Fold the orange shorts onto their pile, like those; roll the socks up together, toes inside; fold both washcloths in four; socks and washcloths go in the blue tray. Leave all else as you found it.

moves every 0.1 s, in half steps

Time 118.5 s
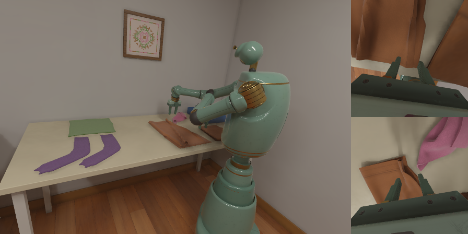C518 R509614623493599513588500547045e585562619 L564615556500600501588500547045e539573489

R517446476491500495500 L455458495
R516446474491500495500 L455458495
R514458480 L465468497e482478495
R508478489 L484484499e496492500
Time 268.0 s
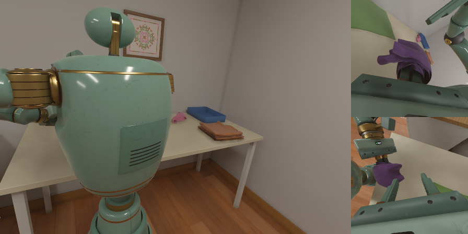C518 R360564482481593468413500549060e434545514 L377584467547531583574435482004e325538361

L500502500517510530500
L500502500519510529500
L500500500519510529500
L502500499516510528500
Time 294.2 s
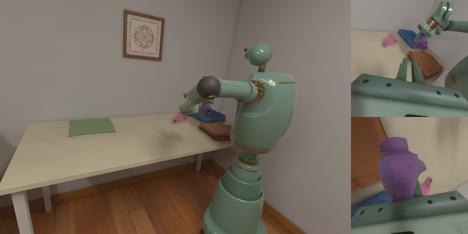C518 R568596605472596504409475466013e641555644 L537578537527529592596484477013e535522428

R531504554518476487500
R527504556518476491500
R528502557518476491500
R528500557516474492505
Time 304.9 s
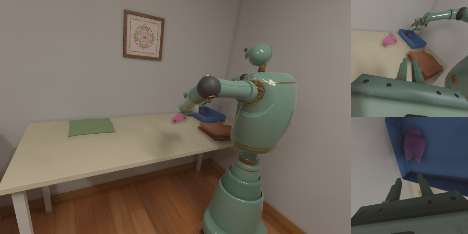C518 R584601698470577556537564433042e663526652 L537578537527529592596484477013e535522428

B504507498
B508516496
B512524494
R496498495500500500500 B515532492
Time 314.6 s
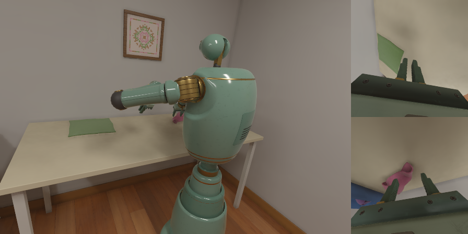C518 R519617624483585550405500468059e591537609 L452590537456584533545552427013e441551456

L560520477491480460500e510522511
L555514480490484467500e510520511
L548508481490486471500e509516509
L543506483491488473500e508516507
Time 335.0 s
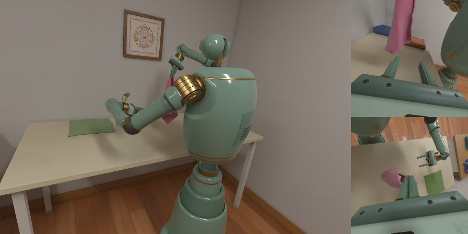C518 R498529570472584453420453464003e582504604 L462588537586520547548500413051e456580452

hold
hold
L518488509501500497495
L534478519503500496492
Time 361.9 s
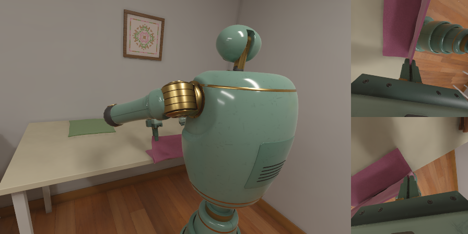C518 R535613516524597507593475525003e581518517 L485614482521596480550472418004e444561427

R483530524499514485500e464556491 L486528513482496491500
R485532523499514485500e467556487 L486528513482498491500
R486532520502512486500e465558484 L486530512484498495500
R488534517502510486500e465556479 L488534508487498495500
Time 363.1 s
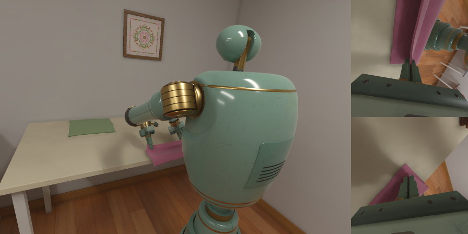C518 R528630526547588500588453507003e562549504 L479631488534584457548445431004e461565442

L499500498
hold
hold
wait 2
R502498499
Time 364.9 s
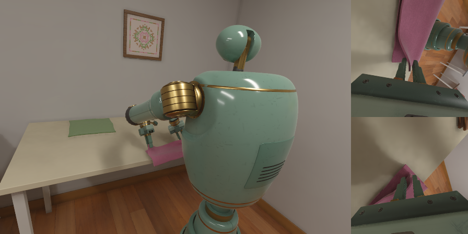C518 R528629527548588500587452507017e562548504 L477629489534584457548445431017e461564443

R487482506498500501505 L493480512500500500505
R488480508 L493480512
R490476507501498506500 L492476511504500505500
R489464501497492517500 L493464508513500509500
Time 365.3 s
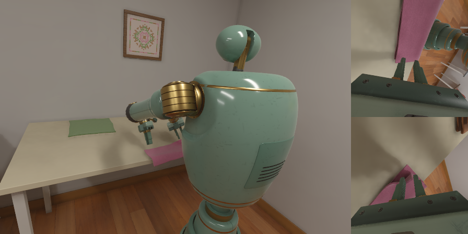C518 R525625528546589500588454508022e561546504 L476625492533584458548446431022e461561445

R492454497494486525504 L493456504521500512500
R493452495495484527500 L496456500523500511500
R489454487494484525505 L488458493520496513500
R485460478494486521500 L472460478515490513500
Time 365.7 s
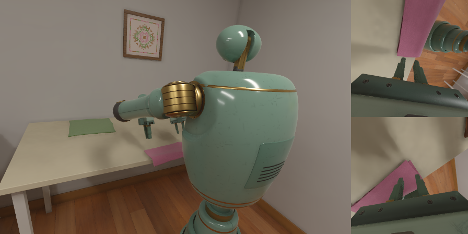C518 R523614526527596501594473521031e573535514 L473615491524594474555465424022e450558436

R482462473496486515505 L461462466513488514503
R481464469496484515500 L457464463513488514500
R481464469496482515504 L457462463514488515500
R481464471496484515500 L457462463512488516500
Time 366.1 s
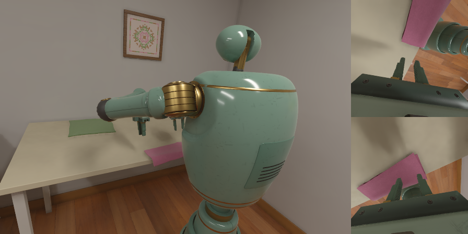C518 R518606520516599502593485534040e578530516 L464607484514598486565480426025e438554423

R481464471496484515505e520490508 L457464463512486514503
R481464471496484515500 L456464461512486514500
R481464469496484515505 L459462462512488514500
R481462469498484514500 L458462465512488516500
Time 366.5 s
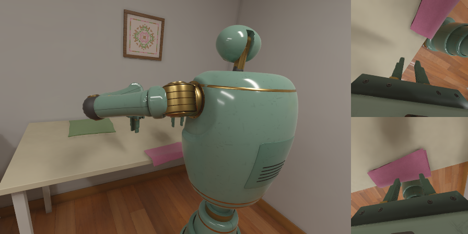C518 R514598514504600501589496545050e582527518 L454599475504600497573495432028e431548409

R486472476499488512500 L469472473510490511500
R495488489 L484486486504496505500
R499498498 L496496497500500500503
hold
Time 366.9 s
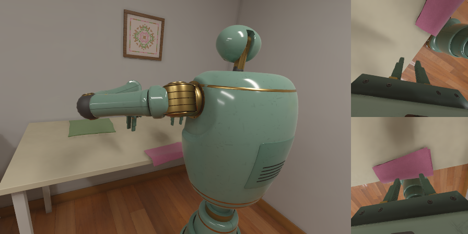C518 R512596511500600501587500549050e583526518 L451596473500600500576500434029e429546404

L502500499
R502498499
hold
hold
hold
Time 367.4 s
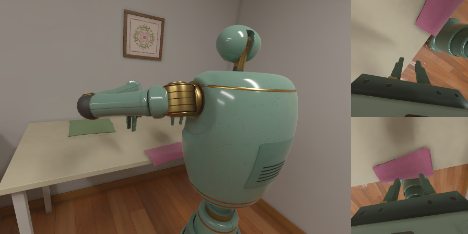C518 R512596511500600501587500549050e583526518 L451596473501600500576500434031e429546404

hold
R503500501 B500501500
R504500503498500501500 B500502500
R505498502 B499503500
R506498504 B499504500
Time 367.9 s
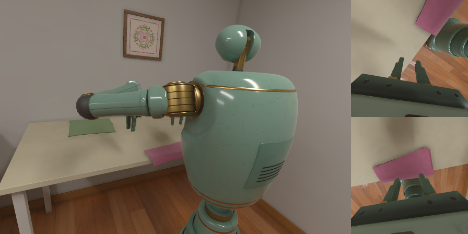C518 R513596512500600500587500548050e583526518 L450596472501600500576500434031e428546403

R509498505 B499505500
R510500506 B499506500
R512500507 B499507500
R513500509 B499508501
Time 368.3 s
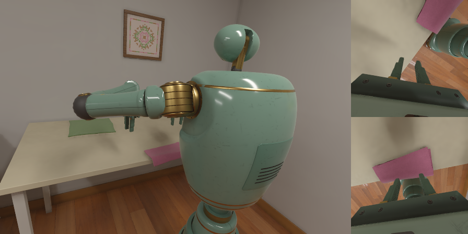C518 R513596511500600500587500549050e583526517 L449596471501600500575500434031e426546402

R515498513 B498509501
R517498512 B498510500
R519498511 B498511500
R518500514 B498511500
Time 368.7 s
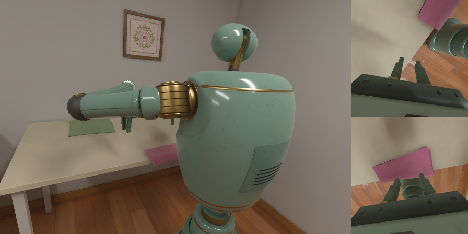C518 R513596511500600500587500549050e584526516 L445596468501600500576500435031e423546399

R519500515 B498512501
R523500515 B498513501
R523500515 B498513500
R524498517 B498514500
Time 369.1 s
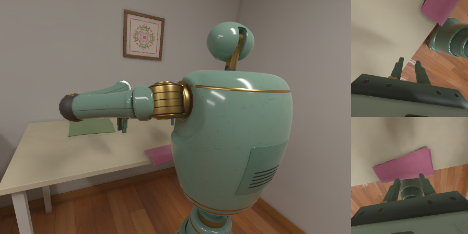C518 R513596511500600500587500549050e584526514 L440596464501600500576500435031e419546395

R524498517 B498515501
R524498517 B497515501
R524500517 B497515500
R528500520 B497516500
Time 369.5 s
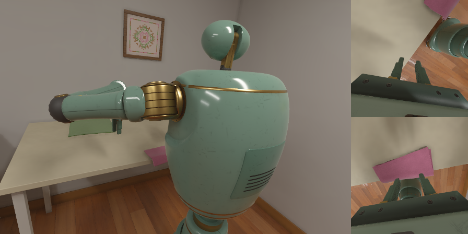C518 R512596511500600500587500549050e584526510 L435596460501600500576500435031e413546391

R528500520 B497516501
R527498518 B498516501
R528498520 B498517500
R528500522500502500500 B497517500
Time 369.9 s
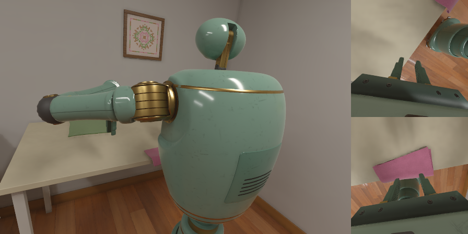C518 R512596511500600500587501549050e583526507 L429596455501600500576500435031e408546386

R528500520 B497517501
R528498520 B497517501
R528498522 B497517500
R526500521 B497516500
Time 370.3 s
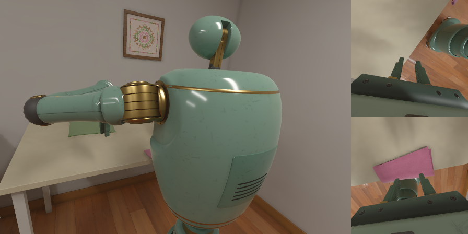C518 R512596511500600500587501549050e583527502 L423596450501600500576500435031e402546381

R528500520 B497516501
R528498520 B497516501
R528498520 B498516500
R525500519 B498516500
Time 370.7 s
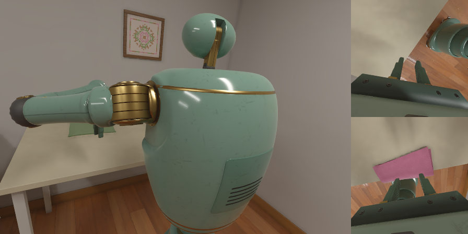C518 R513596511500600500587501549050e582527497 L417596446501600500576500435031e396546376

R525500519 B497515501
R524498517 B497515501
R523498515 B498514500
R521500516 B498513500
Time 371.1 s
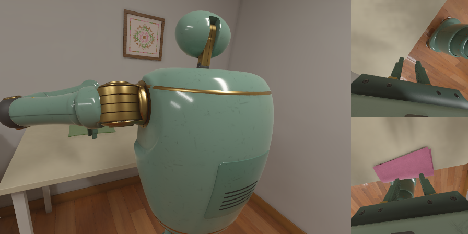C518 R512596511500600500587501549050e581528493 L412596441501600500576500435031e391546372

R521500516 B498513501
R520498514 B498512501
R517498512 B498511500
R517500512 B498511500
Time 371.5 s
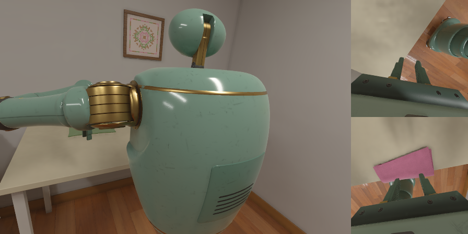C518 R512596511500600500587500549050e580528489 L408596438501600500576500435031e387546368

R518500514 B498510500
R514498511 B499508500
R513498509 B499508500
R511500508 B499507500
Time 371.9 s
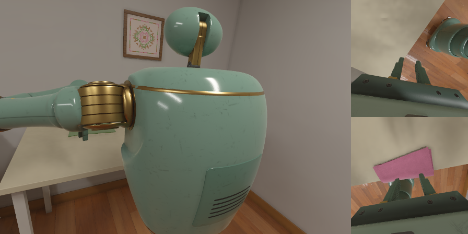C518 R512596511500600500587500549050e579528486 L405596436501600500576500435031e384546366

R510500506 B499506501
R509498505 B499505501
R508500503 B499504500
R505500502 B499503500
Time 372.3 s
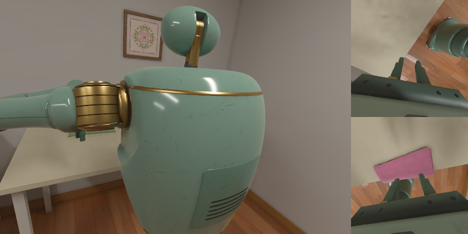C518 R512596511500600500587500549050e578528485 L403596434501600500576500435031e382546364

R504500503
hold
hold
hold
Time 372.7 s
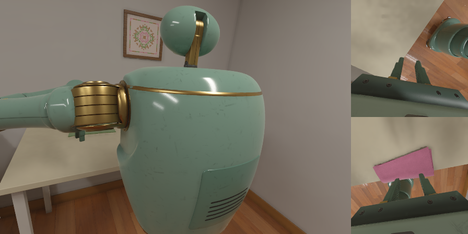C518 R512596511500600500587500549050e578528484 L402596433501600500576500435031e382546364

hold
R521528507497498504500
R544558516496494506503
R554570523495494509500
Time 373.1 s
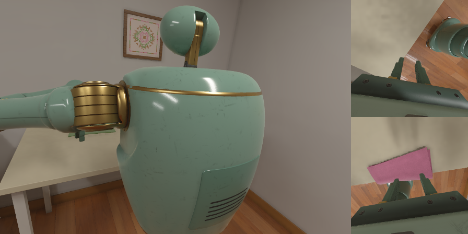C518 R518604514497600497586504551053e582532483 L402596433501600500576500435031e382546364

R551566522495494509500
R550566520497494508500
R552568519497494508503
R552566519495494507500
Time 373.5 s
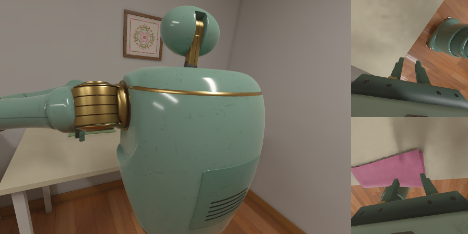C518 R529619518491599493583511555056e588540481 L402596433501600500576500435031e382546364

R547562519496494506500
R530538512
R511510504
hold
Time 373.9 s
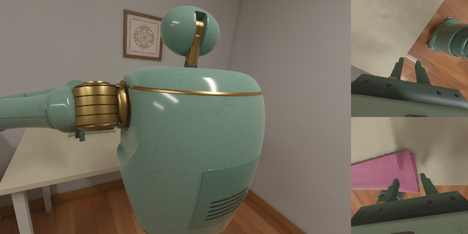C518 R534626520489599492581514557056e590545479 L402596433501600500576500435031e382546364

R499498498500500500500
hold
R500502500
R500518500
R499534498
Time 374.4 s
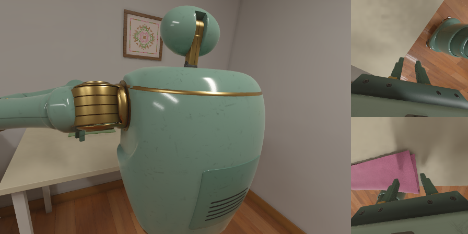C518 R534628520489599492581514557056e589546479 L402596433501600500576500435031e382546364

R499540498502500499500
R499538498
R500528500
R500516500
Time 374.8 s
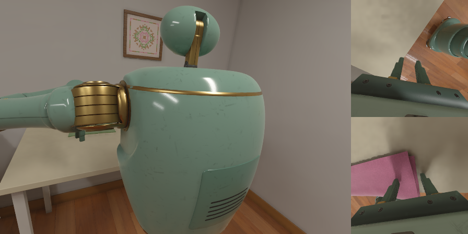C518 R534635520489599492581513557056e587550479 L402596433501600500576500435031e382546364

R502512499
R501510497
hold
hold
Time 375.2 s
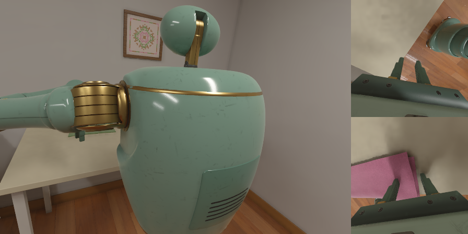C518 R534637520490599493581513557056e586550479 L402596433501600500576500435031e382546364

R499506498498500501496
R498506496496500502492
R496506495497500504500
R493506495497500504495
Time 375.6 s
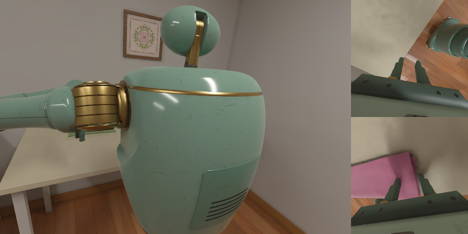C518 R534637520489599493581513557048e586550479 L403596433501600500576500435031e382546364

R492506493497500504500
R492504493495500504495
R491504491
R492504493496498506496
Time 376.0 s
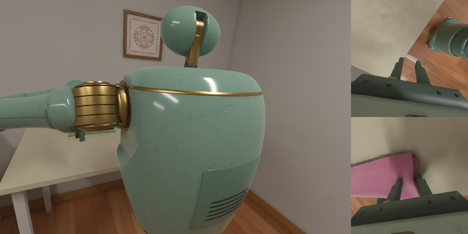C518 R534637520488599491581515556040e586551479 L403596433501600500576500435031e382546364

R489506492496498506500
R492504493496500506495
R490506494495500507500
R493504495494500505496
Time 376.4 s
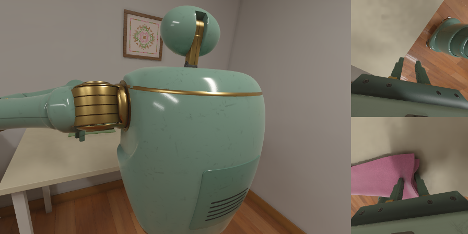C518 R533637519485598490580518556031e587551479 L402596433501600500576500435031e382546364

R492506493495500507500
R492506493496500506495
R490506494495500507500
R490504494494498510496
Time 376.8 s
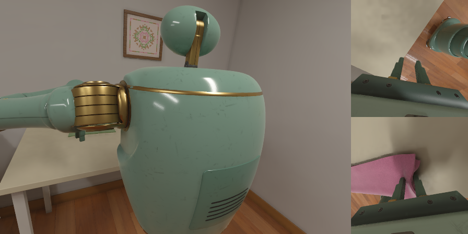C518 R532637519481597487580523555023e587552478 L403596433500600500576500435031e382546364

R489506492492498511500
R492506493492500511495
R489506492494500510500
R493504495494500510492
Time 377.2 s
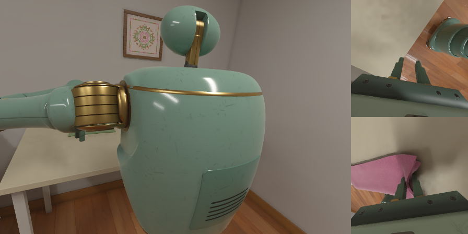C518 R531637518475595483578531555016e587553478 L403596433500600500576500435031e382546364

hold
R496504497
hold
hold
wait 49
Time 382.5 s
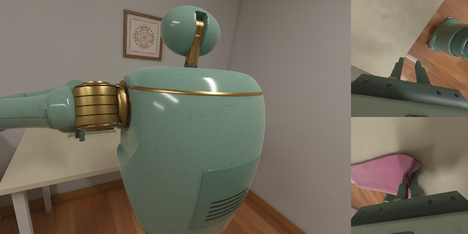C518 R531637518472594481577534554008e587554478 L402596433501600500576500435031e382546364

R494488496501500497500e502486504
R490474494503500496500e507476505
R493464495505500496500
R494462492504500494500
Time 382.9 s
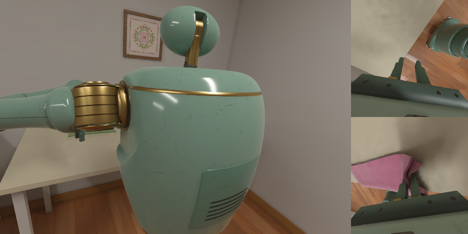C518 R529632517475595483578530555008e588550479 L402596433501600500576500436031e382546364

R489466492505500493500
R486470489506500490500
R482472486505500488500
R482470486508500489500
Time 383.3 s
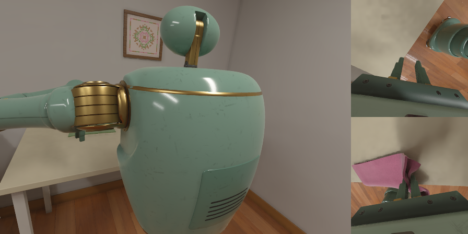C518 R526626515482597487580522556008e589545480 L402596433501600500576500436031e382546364

R482470486508500489500
R483472488507500488500
R480474486507498488500
R478478482509498487500
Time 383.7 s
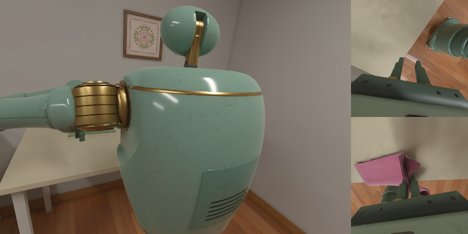C518 R521619511491599494581511557008e587542481 L402596433501600500576500435031e382546364

R475480481509500487500
R475482481509500487500
R476482483508500485500
R476482483510500484500
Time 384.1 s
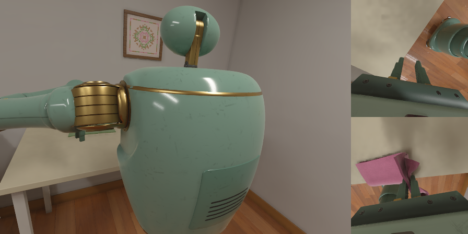C518 R516615508502600501582498557008e581539483 L402596433501600500576500435031e382546364

R473486482511500486500
R472492480511500486500
R474494479510500484500
R474494479510500484500
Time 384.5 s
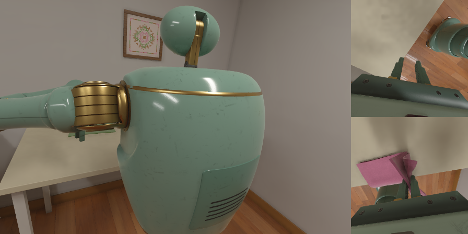C518 R511614504512599508581486557008e571536485 L402596433500600500576500435031e382546364

R472494478510498484500
R475494481511498486500
R485496487507500492500
hold
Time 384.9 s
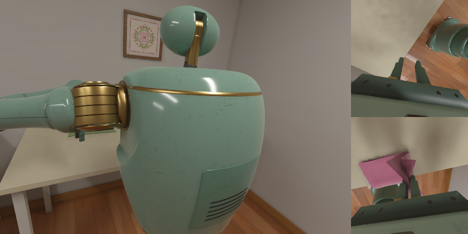C518 R505613500521597515579474556008e562534486 L402596433501600500576500435031e382546364

hold
hold
hold
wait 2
R489504492504500494500
